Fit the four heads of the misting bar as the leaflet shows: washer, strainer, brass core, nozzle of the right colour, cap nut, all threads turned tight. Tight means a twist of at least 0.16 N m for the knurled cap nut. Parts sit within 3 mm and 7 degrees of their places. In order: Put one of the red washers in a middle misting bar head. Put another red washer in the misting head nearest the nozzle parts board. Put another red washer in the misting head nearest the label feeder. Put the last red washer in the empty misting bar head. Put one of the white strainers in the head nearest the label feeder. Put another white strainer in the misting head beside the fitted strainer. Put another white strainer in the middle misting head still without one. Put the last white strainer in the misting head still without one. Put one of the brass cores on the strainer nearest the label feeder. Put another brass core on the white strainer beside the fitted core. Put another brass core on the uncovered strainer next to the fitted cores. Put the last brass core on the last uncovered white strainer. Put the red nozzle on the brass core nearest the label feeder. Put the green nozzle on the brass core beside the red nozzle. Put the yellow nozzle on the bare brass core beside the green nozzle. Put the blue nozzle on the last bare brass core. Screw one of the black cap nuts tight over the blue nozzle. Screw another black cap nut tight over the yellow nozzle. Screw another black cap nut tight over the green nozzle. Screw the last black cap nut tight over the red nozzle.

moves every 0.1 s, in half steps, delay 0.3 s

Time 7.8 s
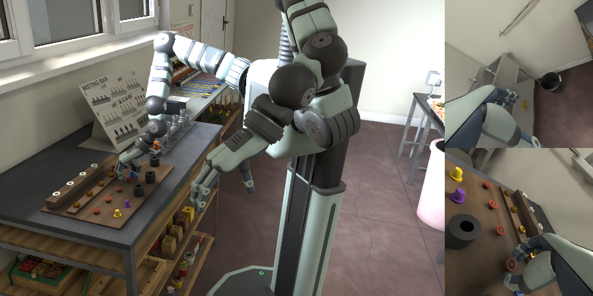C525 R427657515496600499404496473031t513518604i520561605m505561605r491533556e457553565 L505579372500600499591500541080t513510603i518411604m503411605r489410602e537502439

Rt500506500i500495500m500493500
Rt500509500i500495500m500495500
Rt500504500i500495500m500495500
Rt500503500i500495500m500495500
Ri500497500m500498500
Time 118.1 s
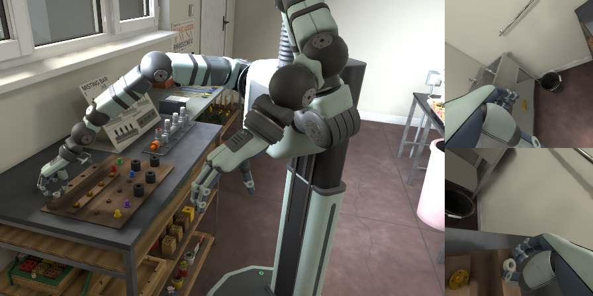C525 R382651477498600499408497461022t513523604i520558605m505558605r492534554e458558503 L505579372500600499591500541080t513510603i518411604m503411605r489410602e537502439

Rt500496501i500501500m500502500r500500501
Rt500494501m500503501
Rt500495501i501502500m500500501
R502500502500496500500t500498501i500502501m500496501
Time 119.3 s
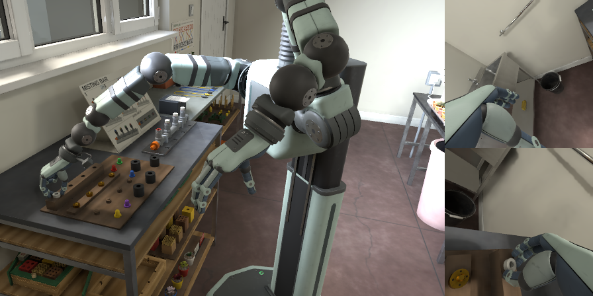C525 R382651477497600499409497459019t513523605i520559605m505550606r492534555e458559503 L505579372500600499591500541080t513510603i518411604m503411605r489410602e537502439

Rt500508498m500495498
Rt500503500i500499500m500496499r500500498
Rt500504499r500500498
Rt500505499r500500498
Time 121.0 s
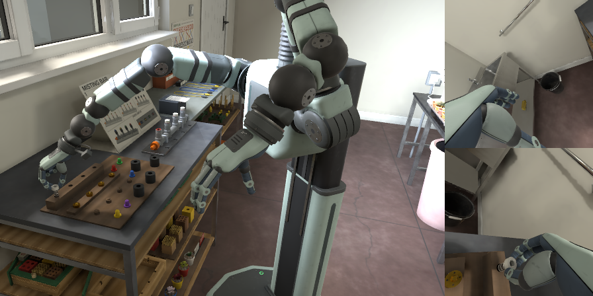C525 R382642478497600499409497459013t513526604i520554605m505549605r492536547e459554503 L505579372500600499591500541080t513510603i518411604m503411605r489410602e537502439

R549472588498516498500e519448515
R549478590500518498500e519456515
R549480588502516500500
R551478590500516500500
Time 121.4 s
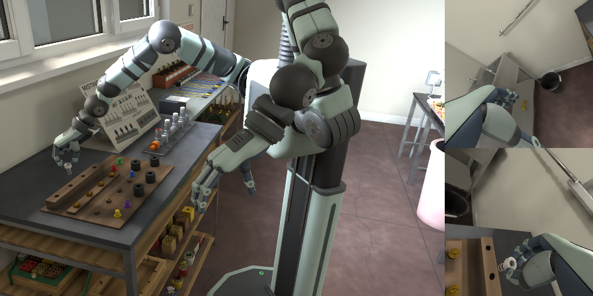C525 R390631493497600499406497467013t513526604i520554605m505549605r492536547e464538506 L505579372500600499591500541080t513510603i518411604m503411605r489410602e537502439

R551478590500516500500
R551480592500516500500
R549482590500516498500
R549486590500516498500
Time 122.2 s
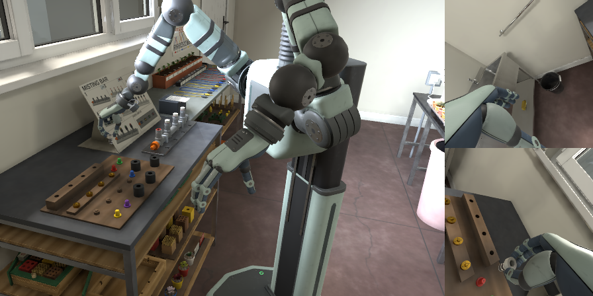C525 R412624533497600499400497492013t513526604i520554605m505549605r492536547e471520519 L505579372500600499591500541080t513510603i518411604m503411605r489410602e537502439

R551496592500516498500
R553496592500516498500
R553498592500516500500e507494560
R551498588500518500500e509498559
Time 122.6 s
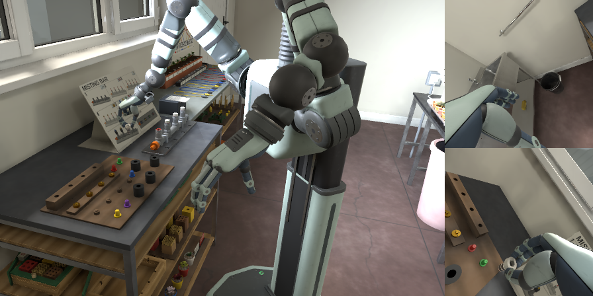C525 R422622553497600500400497505013t513526604i520554605m505549605r492536547e473515531 L505579372500600499591500541080t513510603i518411604m503411605r489410602e537502439

R549498586500516500500e513498561
R547500581500514500500e515502557
R540502569502512500500t500506499i500497499m500496499e512504549
R530512550502510500500e501510540
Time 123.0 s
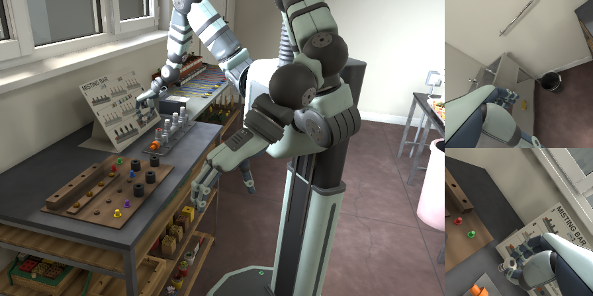C525 R434622573498600500402498517013t513526604i520554605m505549605r492536547e476514546 L505579372500600499591500541080t513510603i518411604m503411605r489410602e537502438

R521524532e493520535
R511526517500504500500
R504518504
R504508500
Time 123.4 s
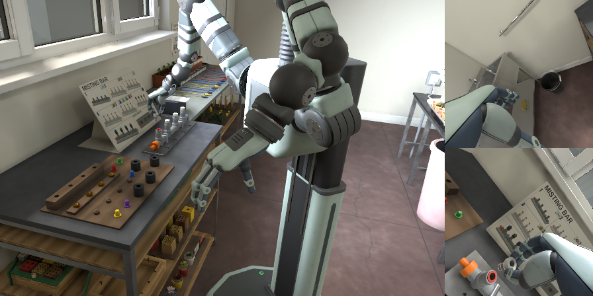C525 R441624587498600501403497525013t513526604i520554604m505549606r492536547e478515557 L505579372500600499591500541080t513510603i518411604m503411605r489410602e537502438

hold
hold
R502498498
R502500498
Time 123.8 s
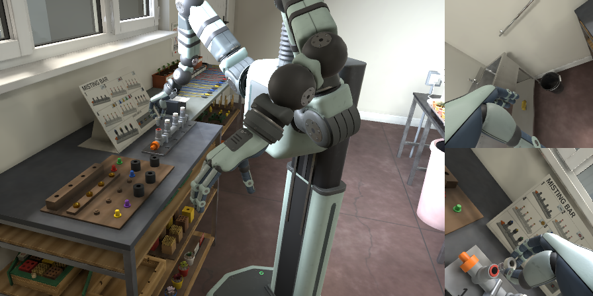C525 R442628588498600500404498527013t513526604i520554604m505549606r492536547e477518561 L505579372500600499591500541080t513510603i518411604m503411605r489410602e537502438

R502508500
R504518502
R504522502
R502522502
R502518500
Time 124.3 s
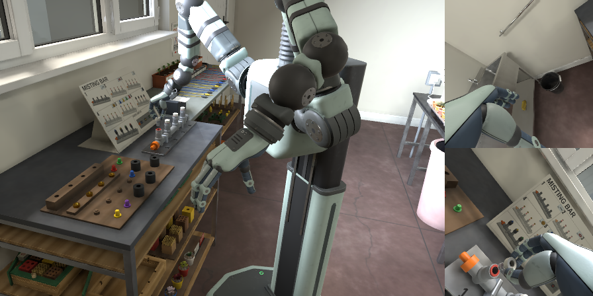C525 R442629588498600500404498527013t513526604i520554604m505549606r492536547e476519562 L505579372500600499591500541080t513510603i518411604m503411605r489410602e537502438

R504512500
R504506500
hold
hold
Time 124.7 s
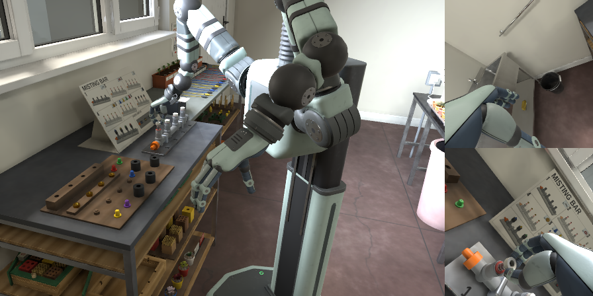C525 R442634589498600500404498527013t513526604i520554604m505549606r492536547e474522565 L505579372500600499591500541080t513510603i518411604m503411605r489410602e537502438

hold
hold
R502498498
hold
R502498498
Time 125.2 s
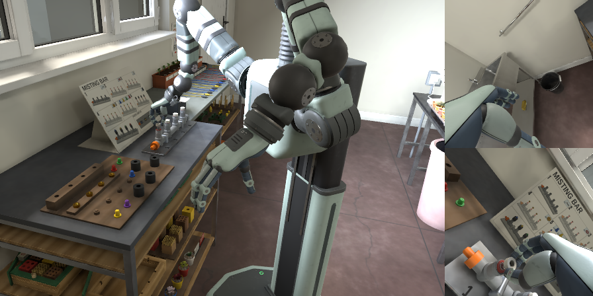C525 R442635589498600500404498527013t513526604i520554604m505549606r492536547e474523566 L505579372500600499591500541080t513510603i518411604m503411605r489410602e537502438

hold
hold
R504508498
R504518500
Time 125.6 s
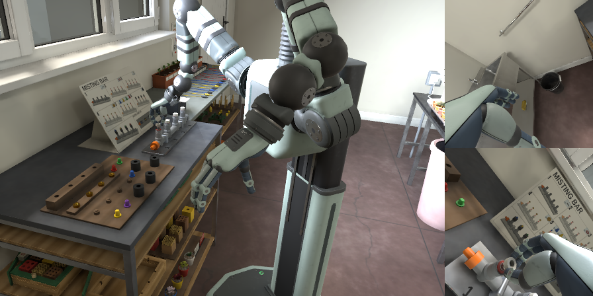C525 R442635588498600500404498527013t513526604i520554604m505549606r492536547e474523566 L505579372500600499591500541080t513510603i518411604m503411605r489410602e537502438

R502518500
R502514500
R502508500
hold
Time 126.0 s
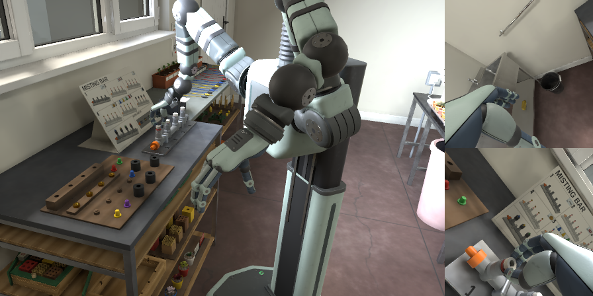C525 R442638588498600500404498527013t513526604i520554604m505549606r492536547e473525567 L505579372500600499591500541080t513510603i518411604m503411605r489410602e537502438

Rt501508498i499497499m500495498
Rt501509498
Rt501507498m500496498
R504500500500498500500t500502500i500499500m500499500
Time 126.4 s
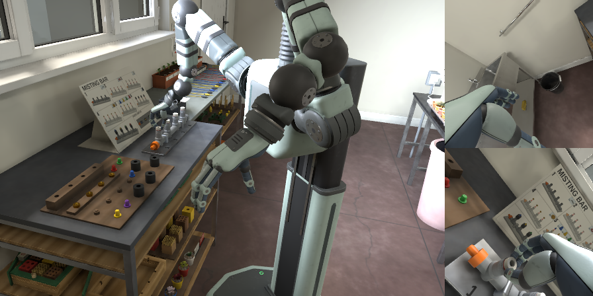C525 R442639588497600500404497527013t513526604i520554604m505549605r492536547e472527568 L505579372500600499591500541080t513510603i518411604m503411605r489410602e537502438

R504500500500496500500t500499500i501500500m500501500
R502500500i501501500
Rt500499500i500501500m500501500
Rt500499500i500502500m500502500
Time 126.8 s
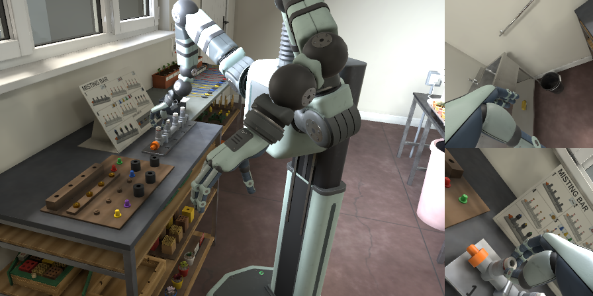C525 R442639588498600500403497526014t514525605i519554604m505549606r492536547e472527569 L505579372500600499591500541080t513510603i518411604m503411605r489410602e537502438

Rt500497500i500504500m500504500
Rt499493500i500508501m500510500r500499502
Rt499493500i500509501m500513500r500499504
Ri500506501m500509500r500499504
Ri500502500r500499505
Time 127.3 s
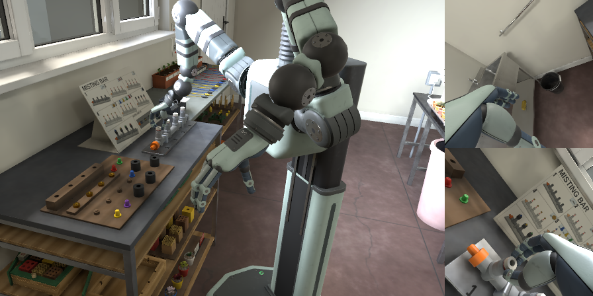C525 R442639588498600500403498525020t513522605i520557604m505552605r492536547e472527569 L505579372500600499591500541080t513510603i518411604m503411605r489410602e537502438

R502496498i500499500r500499504
R502484498r500499504
R500472494500498500500r500500502
R492460477500492500500
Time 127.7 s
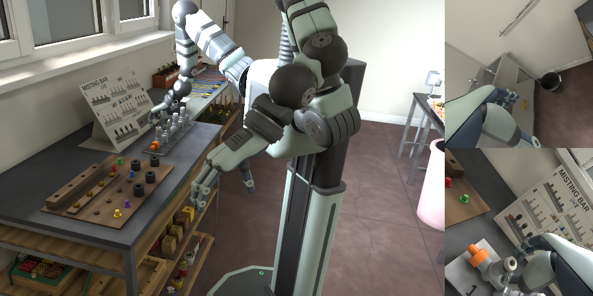C525 R442639588498600500403498525034t512517605i520564605m505563605r492534553e472527569 L505579372500600499591500541080t513510603i518411604m503411605r489410602e537502438

R482458453500486500500
R470474428500480500500
R463496411500476500500
R460506405500474500500
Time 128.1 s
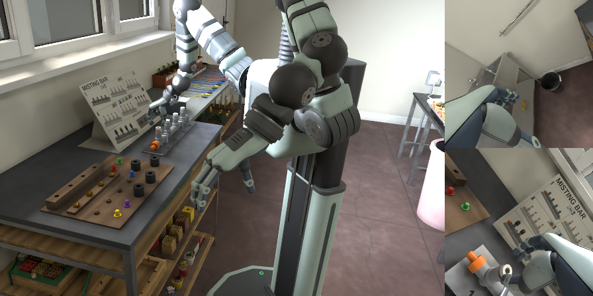C525 R440633585498600500402498521034t512516605i520563605m505563605r492534555e474523565 L505579373500600499591500541080t513510603i518411604m503411605r489410602e537502438

R458508405500472500500
R460512405500472500500
R460516405498472500500
R460518405498472502500
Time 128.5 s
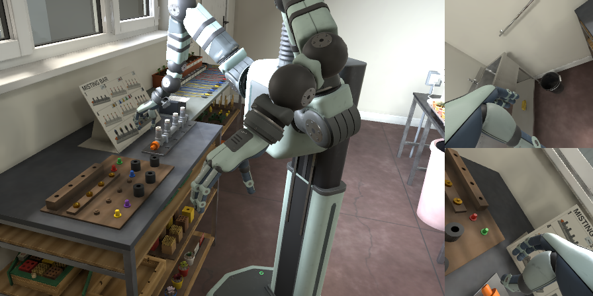C525 R432632565498600500400498502034t512516605i520563605m505563605r492534555e471520553 L505579372500600499591500541080t513510603i518411604m503411605r489410602e537502438

R460520405500472502500
R461524409500472500500
R463526411500474500500
R468526422500478500500
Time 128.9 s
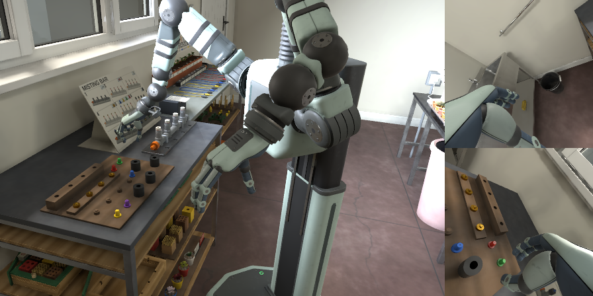C525 R422636544498600499402498481034t512516605i520563605m505563605r492534555e466523543 L505579372500600499591500541080t513510603i518411604m503411605r489410602e537502439

R473526434500480500500
R480530453498486500500
R490534473498492502500
R495530488500496502500
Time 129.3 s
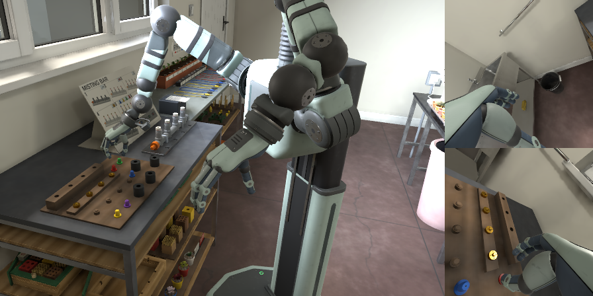C525 R414642525498600500407498463034t512516605i520563605m505563605r492534555e461530532 L505579372500600499591500541080t513510603i518411604m503411605r489410602e537502439

R500520496
R502508500
hold
R502498502
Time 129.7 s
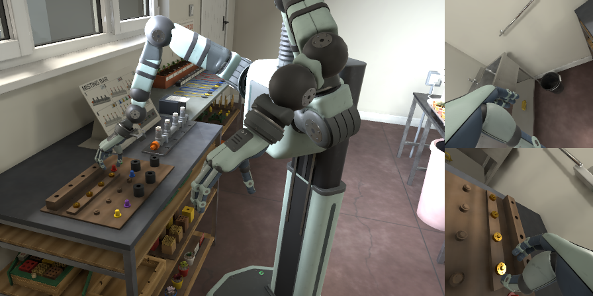C525 R411649519498600499410498457034t512516605i520563605m505563605r492534555e457537529 L505579372500600499591500541080t513510603i518411604m503411605r489410602e537502439

hold
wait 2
R500510502t500504500i500496500m500496500
R500522502t500502500i500499500m500499500
R500526500t501507499i500497499m500497499r500500499
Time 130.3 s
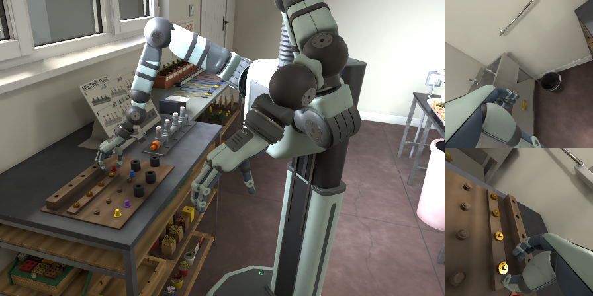C525 R412650520498600499410498457034t512516605i520563605m505563605r492534555e456538529 L505579372500600499591500541080t513510603i518411604m503411605r489410602e537502439

R500524500t500502500i500497500m500498500r500500501
R500518502t500502500i500498500r500499500
R502510502t500505499i499497500m500497500r500500499
R504504500t499500500i500499500m500498500r499500500
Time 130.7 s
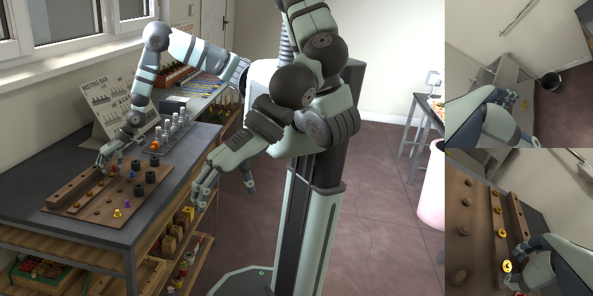C525 R411654520498600499410498457029t513519604i520561605m505561605r492534555e455542529 L505579372500600499591500541080t513510603i518411604m503411605r489410602e537502439

Rt500504500i500498500r500501500
Rt500499500i501500500r500500501
R500502500
Rt501501500i500499500m500498500
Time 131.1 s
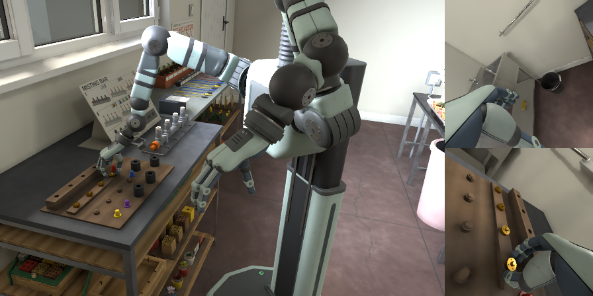C525 R411657520498600499410498457023t512522604i520557605m505558605r492534555e454544529 L505579372500600499591500541080t513510603i518411604m503411605r489410602e537502439

R502500502500498500500t501504500i500496500m500495500
R502500502500496500500
R500500500500496500500t500504500i500495500m500495500
Rt500505500i500495500m500495500
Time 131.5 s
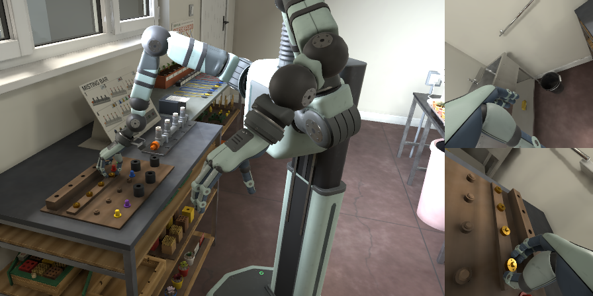C525 R411657520498600499410498457023t512521604i520557605m505556605r492534556e454544529 L505579372500600499591500541080t513510603i518411604m503411605r489410602e537502439

Ri500495500m500495500
Rt500501500i499500500m500497500
Rt501506498i499498499m500499499r500500499
Rt501511497i499496498m500497498r500500498
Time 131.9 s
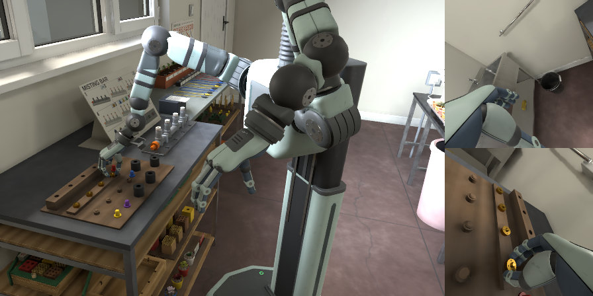C525 R411656520499600499411498455016t512522605i521552606m505551606r492534556e454544530 L505579372500600499591500541080t513510603i518411604m503411605r489410602e537502439

R502500502t501515496i499494498m499496497r500500497
hold
Rm500496498r500500498
R502498500t501511497r500500498
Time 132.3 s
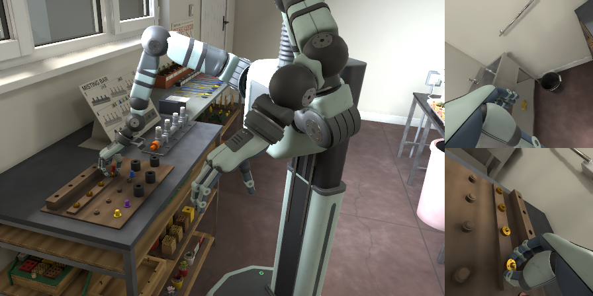C525 R411657520499600499411498455015t513523605i520551605m506550605r492534554e454544530 L505579372500600499591500541080t513510603i518411604m503411605r489410602e537502439

Rt501508498i499495499m500498500r500500498
Rr500500498
R502496500r500500498
R502486500m500497499r500500498
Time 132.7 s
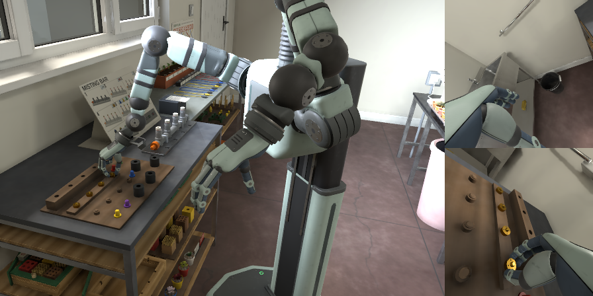C525 R411657520499600499411498455013t512525604i520552605m505549605r492534552e454544530 L505579372500600499591500541080t513510603i518411604m503411605r489410602e537502439

R502470502
R507450513500504500500
R514436529500508500500i499494498r500501499
R525442556500514500500
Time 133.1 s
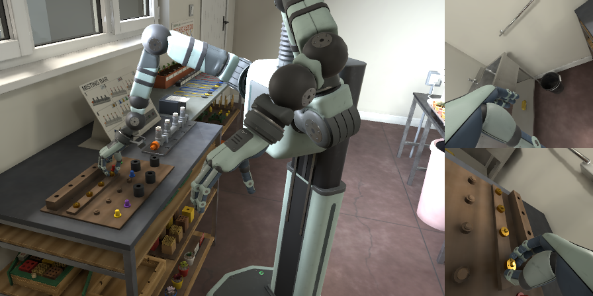C525 R411655520498600499411498455014t512525604i520552606m505550605r492534549e454543530 L505579372500600499591500541080t513510603i518411604m503411605r489410602e537502439

R533458582500518500500
R536468593498520500500
R536472595500522500500t500508498r500501499
R536474595500522500500
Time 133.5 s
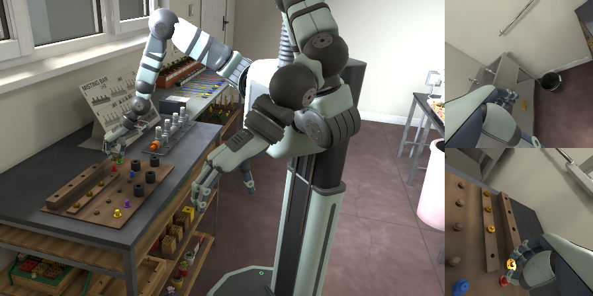C525 R415643529498600500407498463013t512525604i520552606m505550605r492535548e459532533 L505579372500600499591500541080t513510603i518411604m503411605r489410602e537502439

R538472595500522500500
R538472593500524500500
R538474593500524500500
R538476593502522500500
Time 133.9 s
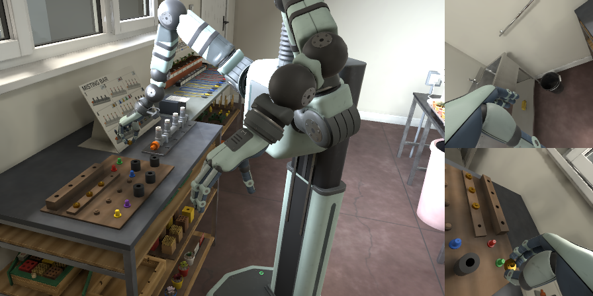C525 R422637550498600499402498478013t512525604i520552606m505550605r492536547e464526546 L505579372500600499591500541080t513510603i518411604m503411605r489410602e537502439

R538478595502522500500
R538480597500522500500
R538482595500522500500
R538486595500524500500
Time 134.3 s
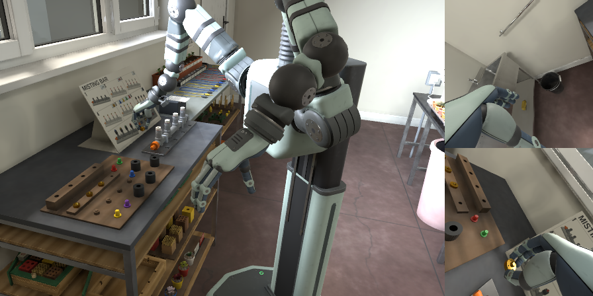C525 R430631572498600500400498496013t512525604i520552606m505550605r492536547e471522556 L505579372500600499591500541080t513510603i518411604m503411605r489410602e537502438

R538486597500524500500
R538488597502522500500
R538490597502522500500e500518526
R538492597500524500500e490524523
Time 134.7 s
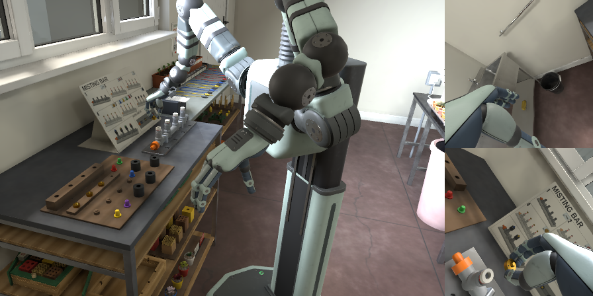C525 R438628593498600500401498514013t512525604i520552606m505550605r492536547e476521566 L505579372500600499591500541080t513510603i518411604m503411605r489410602e537502438

R538492595500524500500
R538492595502522500500e503526532
R540490597502522500500e498532530
R540490595500524500500e507530536
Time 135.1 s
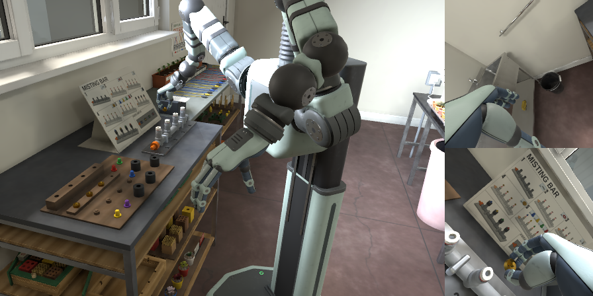C525 R446626615498600500405498531013t512525604i520552606m505550605r492536547e477524573 L505579372500600499591500541080t513510603i518411604m503411605r489410602e537502438

R538492593500522500500e515528539
R535494586502520500500e507534534
R530496574502518500500t502508498e502534528
R522508554502514500500
